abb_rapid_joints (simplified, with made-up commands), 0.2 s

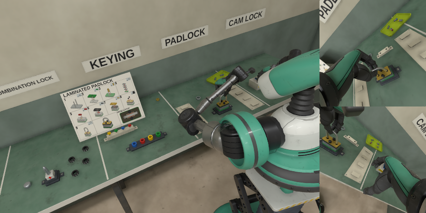R joints 94 72 -71 129 71 -77 47, 463 -202 1021, 0 -1 -100, 98 19 0, 82, tips 15 -2 124, 24 95 125, 7 95 125, -10 40 66, -22 39 59. L joints 73 20 -59 109 29 -111 72, 516 24 985, 5 2 -100, -98 -22 -5, 5, tips 15 -36 124, 24 -55 125, 7 -56 126, -10 -42 56, -22 -41 51. Torso joints 227. Camera -357 510 1701, 78 -9 -62, -22 -97 -13
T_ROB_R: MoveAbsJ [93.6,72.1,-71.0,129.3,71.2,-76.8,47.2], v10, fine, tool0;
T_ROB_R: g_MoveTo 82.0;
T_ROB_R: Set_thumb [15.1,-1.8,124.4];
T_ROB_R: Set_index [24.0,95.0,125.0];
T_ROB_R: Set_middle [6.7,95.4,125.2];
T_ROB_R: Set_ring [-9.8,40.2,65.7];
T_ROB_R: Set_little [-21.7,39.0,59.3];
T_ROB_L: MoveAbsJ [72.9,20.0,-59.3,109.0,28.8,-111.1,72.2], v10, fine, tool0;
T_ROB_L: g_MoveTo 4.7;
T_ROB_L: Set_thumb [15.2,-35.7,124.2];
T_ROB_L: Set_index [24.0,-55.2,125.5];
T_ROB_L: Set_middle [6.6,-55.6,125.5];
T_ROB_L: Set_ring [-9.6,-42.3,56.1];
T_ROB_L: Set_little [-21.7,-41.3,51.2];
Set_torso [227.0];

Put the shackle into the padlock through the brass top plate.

T_ROB_R: g_MoveTo 82.2;
T_ROB_R: Set_thumb [15.4,-1.9,124.3];
T_ROB_R: Set_index [24.0,95.2,125.0];
T_ROB_R: Set_middle [6.7,95.6,125.2];
T_ROB_R: Set_ring [-9.8,40.3,65.8];
T_ROB_R: Set_little [-21.1,39.7,58.6];
T_ROB_L: MoveAbsJ [72.3,20.1,-59.7,109.0,28.4,-110.6,72.3], v30, fine, tool0;
T_ROB_L: g_MoveTo 0.0;
T_ROB_L: Set_thumb [16.0,-44.5,121.9];
T_ROB_L: Set_index [23.0,-50.5,124.0];
T_ROB_L: Set_middle [6.1,-50.8,123.4];
T_ROB_L: Set_ring [-9.7,-42.1,56.4];
T_ROB_L: Set_little [-21.3,-41.3,51.3];
